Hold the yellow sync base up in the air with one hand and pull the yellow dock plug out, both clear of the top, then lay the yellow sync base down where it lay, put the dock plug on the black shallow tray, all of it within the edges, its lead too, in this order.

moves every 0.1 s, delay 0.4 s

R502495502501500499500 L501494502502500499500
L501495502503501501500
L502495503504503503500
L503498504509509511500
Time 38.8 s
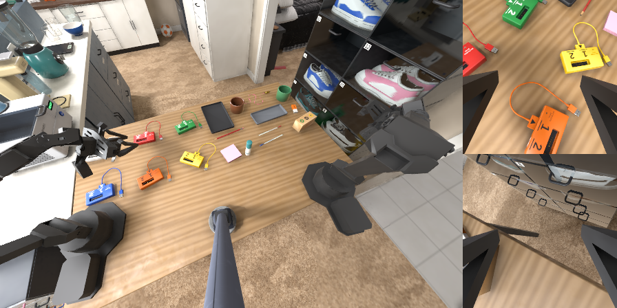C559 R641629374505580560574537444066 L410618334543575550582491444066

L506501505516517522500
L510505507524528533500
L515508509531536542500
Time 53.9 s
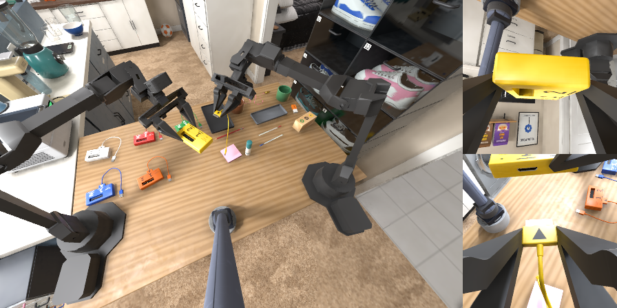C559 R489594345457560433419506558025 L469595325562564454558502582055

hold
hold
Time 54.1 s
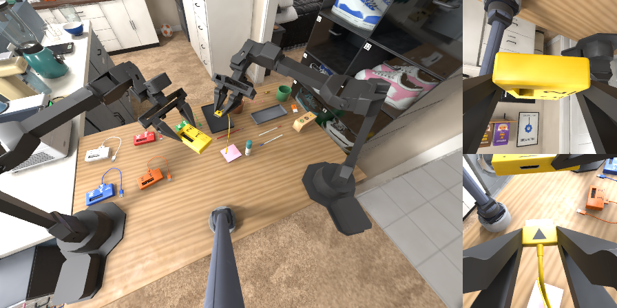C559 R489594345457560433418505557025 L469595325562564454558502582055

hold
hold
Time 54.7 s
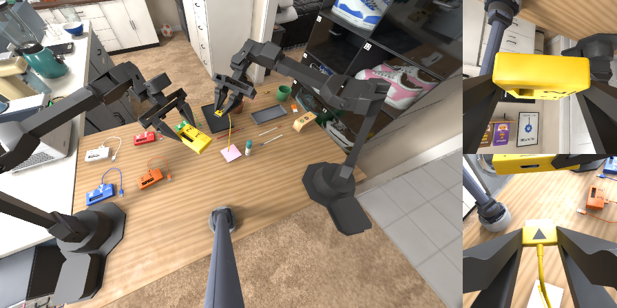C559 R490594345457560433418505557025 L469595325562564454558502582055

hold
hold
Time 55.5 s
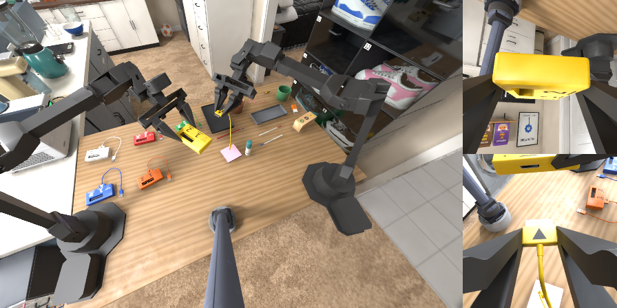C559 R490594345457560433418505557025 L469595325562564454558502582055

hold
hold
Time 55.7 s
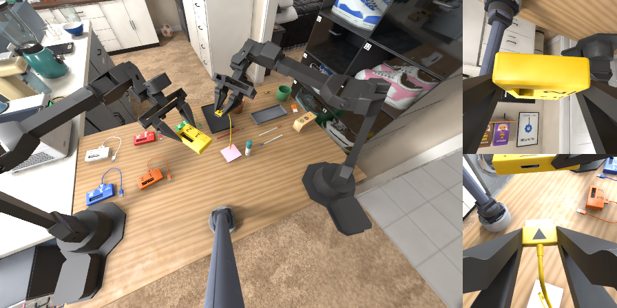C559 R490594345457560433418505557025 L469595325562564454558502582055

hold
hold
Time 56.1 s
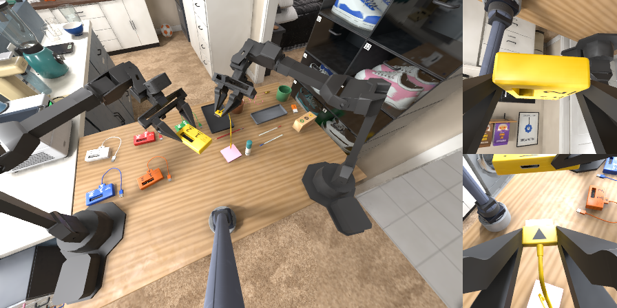C559 R490594345457560433418505557025 L469595325562564454558502582055

hold
hold
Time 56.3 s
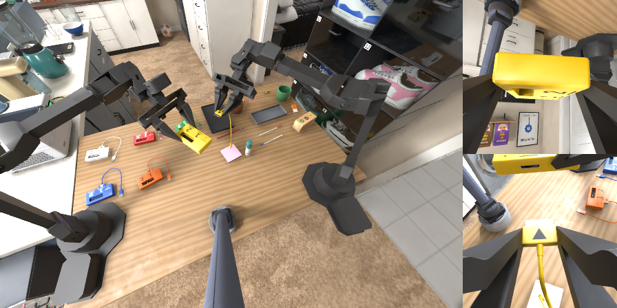C559 R490594345457560433418505557025 L469595325562564454558502582055

hold
hold
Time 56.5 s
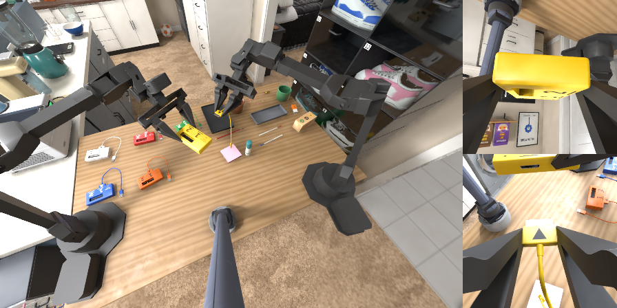C559 R490594345457560433418505557025 L469595325562564454558502582055

hold
hold
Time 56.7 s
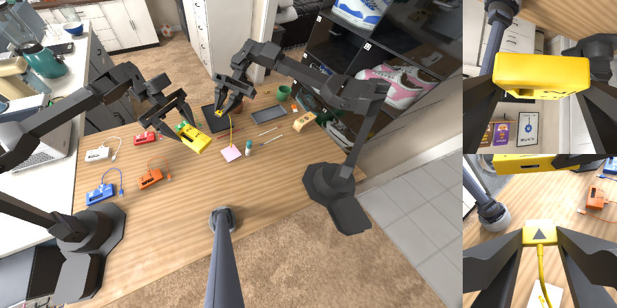C559 R490594345457560433418505557025 L469595325562564454558502582055

hold
hold
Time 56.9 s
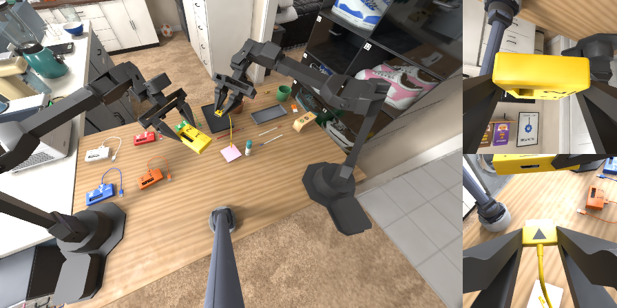C559 R490594345457560433418505557025 L469595325562564454558502582055

hold
R502485500502501505500 L497485499
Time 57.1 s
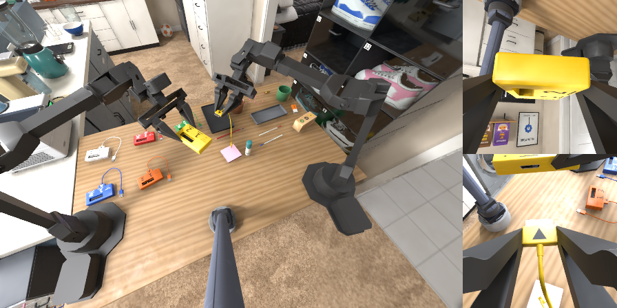C559 R490594345457560433418505557025 L469595325562564454558502582055

R501485501 L495486500503499497500
R500485504500504506500 L491486504503497497500
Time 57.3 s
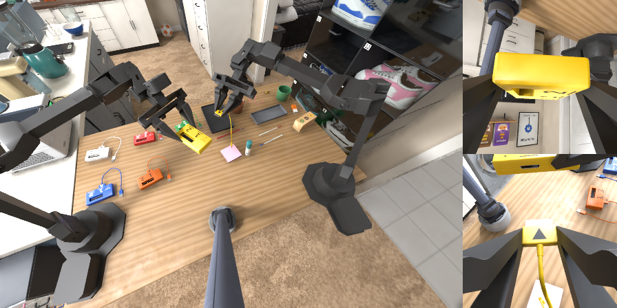C559 R490594345457560433418505557025 L469595325562564454558502582055

R499484507498508508500 L486487509503495498500
R497484513495514512500 L480493515503493498500
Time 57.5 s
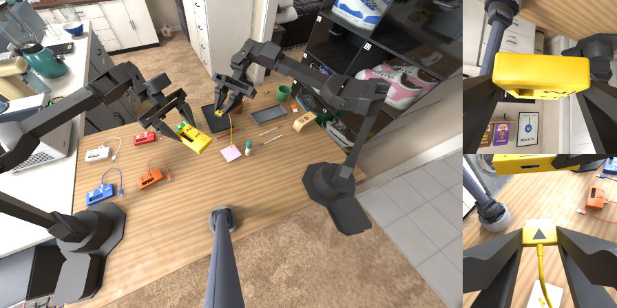C559 R490594345457560433418505557025 L469595325562564454558502582055

R495482519493520516500 L476503518503491499500
R493481527491528521500 L474519521503490499500
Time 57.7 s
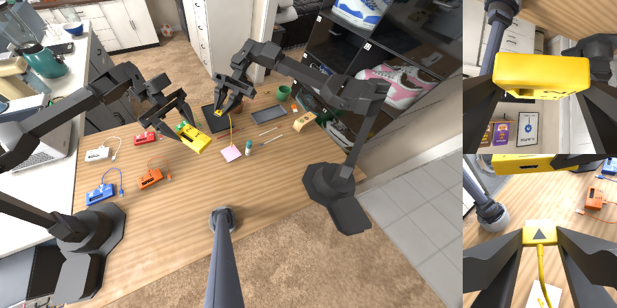C559 R489593345456560433419505558025 L468595325562564454558502582055

R490480536490535526500 L473533521503489499500
R487479547493543530500 L474545521503489499500
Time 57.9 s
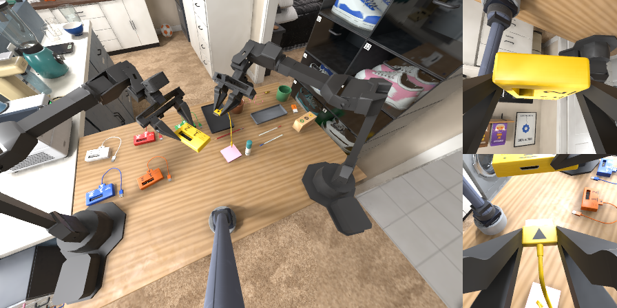C559 R489594347452558434421504561025 L467595327563564456556502583055

R486479556497549531500 L474551521502489500500
R486480563503553528500 L478552520502490500500
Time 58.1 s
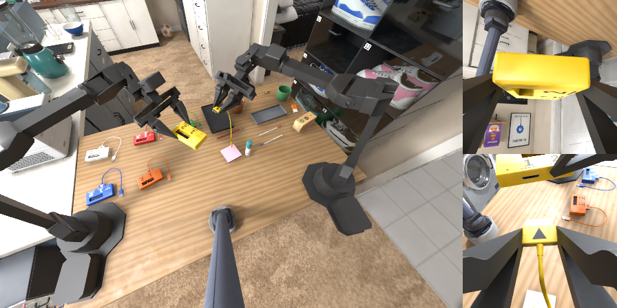C559 R487593350441551437428502569025 L463598330565565459552503586055

R487482567508555523500 L482554518501491500500
R488484570510554513500 L487558515500492499500
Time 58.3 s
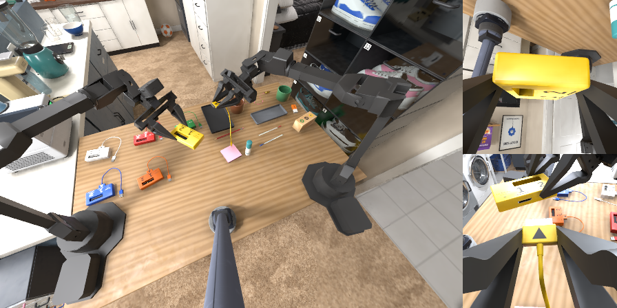C559 R485593355424538447442498582025 L459606334566565463547503588055

R489486571509551503500 L492560511500494499500
R490488572503547495500 L496561508
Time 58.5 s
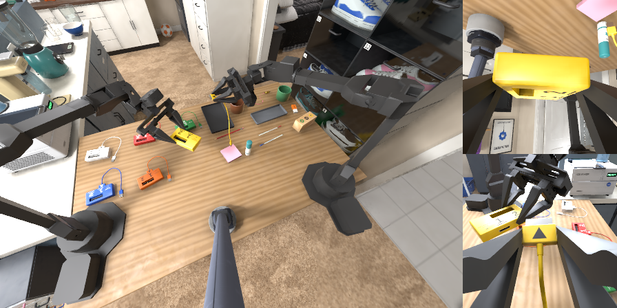C559 R482592365408524470467491594025 L455615337568566467542502591055

R489491574497543491500 L499560505
R489492571491540493500 L500553503
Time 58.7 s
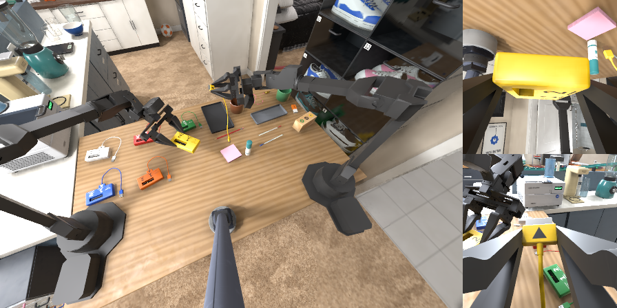C559 R479591377401513501498483599025 L452624339568567471538502592055

R490490568489537496500 L501545503
R490487562489533500500 L501534503
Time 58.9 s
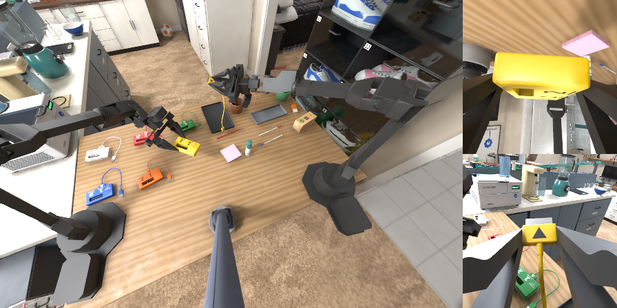C559 R477591388405513529526478594025 L450635341569567472536502593055

R490489556489528502500 L501526504
R490488548489521504500 L501519503
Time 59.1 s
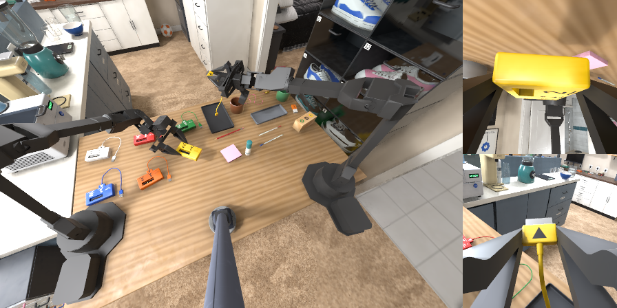C559 R476592400416520550546478586025 L450645341569567472535502594055

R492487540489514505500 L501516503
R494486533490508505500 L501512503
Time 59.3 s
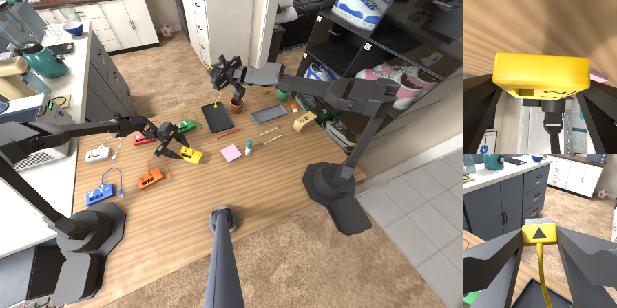C559 R474592411429526565562481576025 L450653341569567472535502594055

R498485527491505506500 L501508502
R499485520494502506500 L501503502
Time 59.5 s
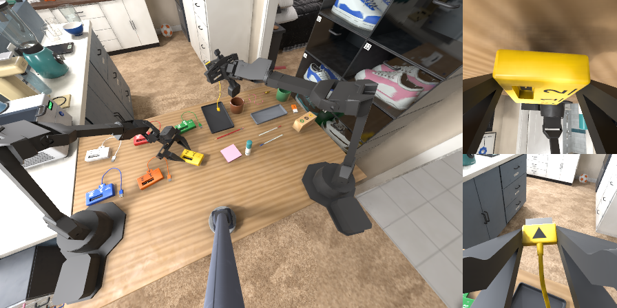C559 R473593421439531573573486567025 L450658341569567472535502594055

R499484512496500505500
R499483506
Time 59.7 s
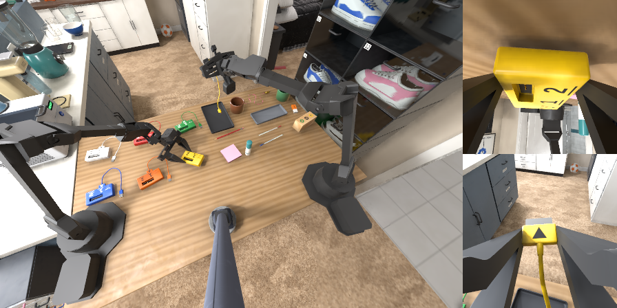C559 R470593426444536575578491562025 L450661341569567473535502594055

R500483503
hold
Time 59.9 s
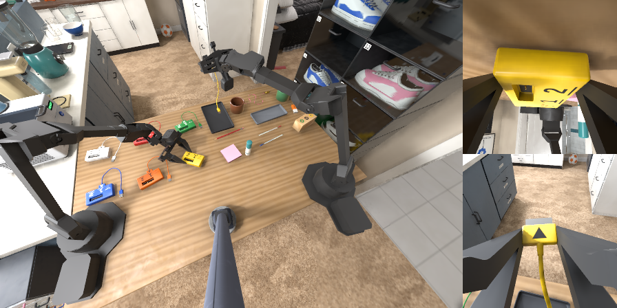C559 R470594430446539574580495560025 L450662341570566473535502594055

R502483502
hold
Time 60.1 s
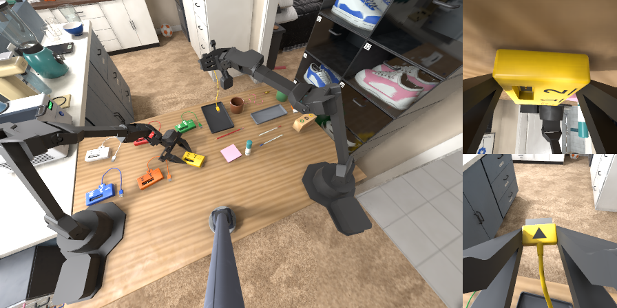C559 R469594432445541573580498561025 L451662341570566473535502594055

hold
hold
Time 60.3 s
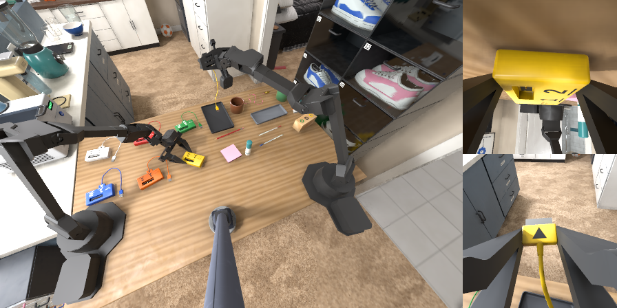C559 R469594432445541572579499561025 L451662341570566473535502594055

hold
hold
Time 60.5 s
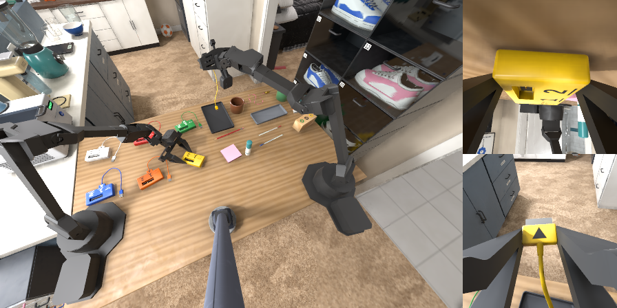C559 R469594432445542572579500561025 L451662341570566473535502594055

hold
hold
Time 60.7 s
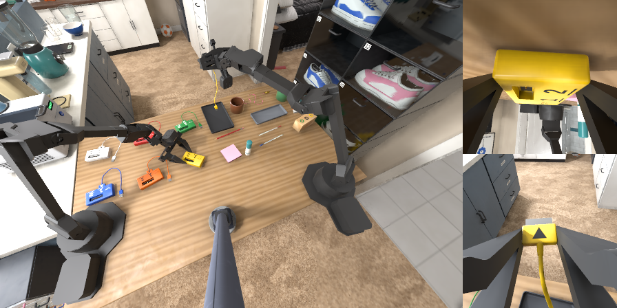C559 R469594432445542572579500561025 L451662341570566473535502594055

hold
hold
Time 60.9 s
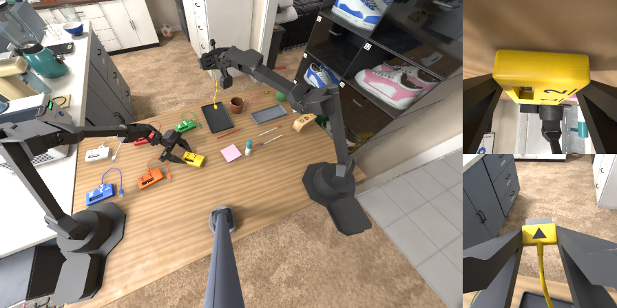C559 R469594432445542572579500561025 L451662341570566473535502594055

hold
hold
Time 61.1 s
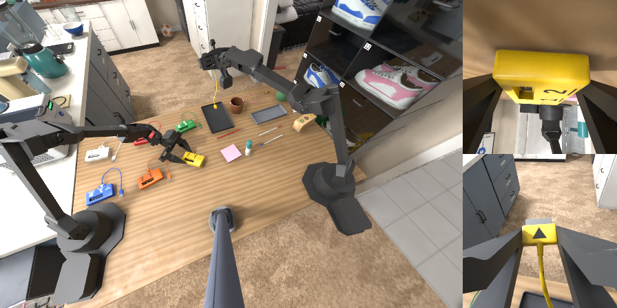C559 R469594432445542572579500561025 L451662341570566473535502594055

hold
hold
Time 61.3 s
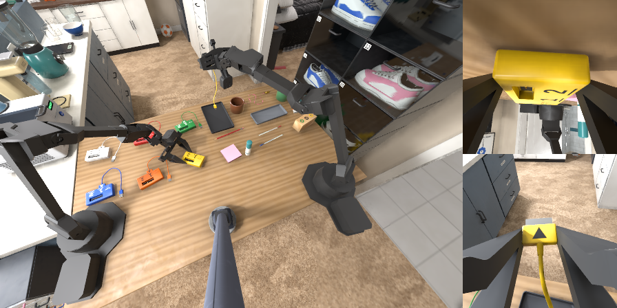C559 R469594432445542572579500561025 L451662341570566473535502594055

hold
hold
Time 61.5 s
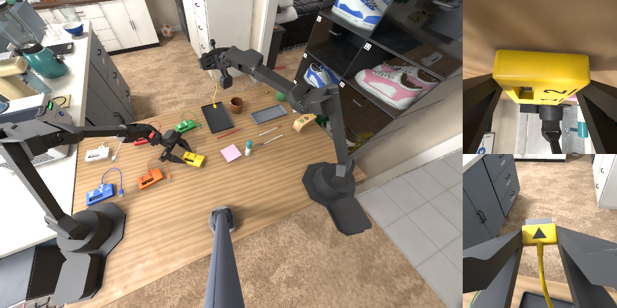C559 R469594432445542572579500561025 L451662341570566473534502594055

hold
hold
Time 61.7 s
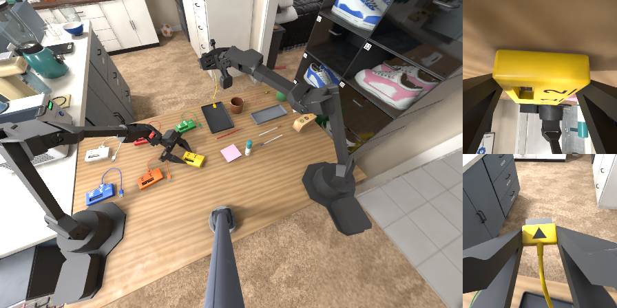C559 R469594432445542572579500561025 L451662341570566473534502594055

hold
L499501502502499502500
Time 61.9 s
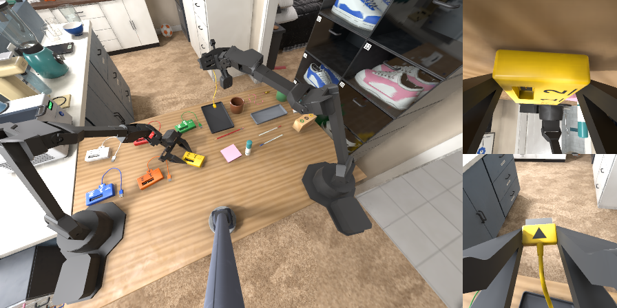C559 R469594432445542572579500561025 L451662341570566473534502594055

L499501502503499504500
R501485503 L499501503504499507500
